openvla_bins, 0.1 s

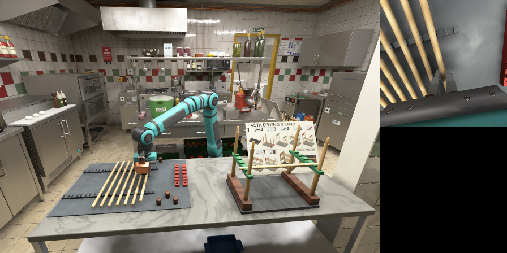R -231 256 919, 0 94 34, 100 -3 8, 11. Base. Camera 589, 0 -94 -34

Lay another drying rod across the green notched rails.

141 117 122 128 117 124 14 128 128 128
